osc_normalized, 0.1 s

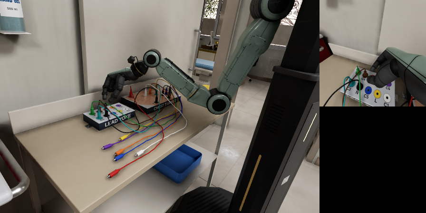R 405 498 101, -16 48 -86, 94 34 2, 8, tips 20 37 149, 21 76 150, 8 53 82, -13 51 74. Base. Camera -378 748 424, 76 -51 -40, -52 -85 9

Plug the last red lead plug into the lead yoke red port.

[-0.063, -0.020, 0.050, -0.058, -0.046, 0.170, 0.86, 0.000, 0.000, 0.000, 0.000, 0.000, 0.000, 0.000, 0.000, 0.000, 0.000, 0.000, 0.000, 0.000, 0.000, 0.000]
